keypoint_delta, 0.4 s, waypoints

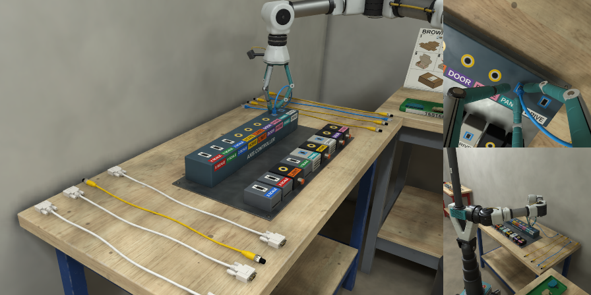R 174 423 1281, -1 100 1, 57 0 82, 20, tips 0 -19 200, 16 10 201, -10 7 197. Base. Camera 532, 0 41 91, 100 0 0

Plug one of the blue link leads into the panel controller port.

R500501502491500484510500512t500497500i504502499m487506503 B500500500
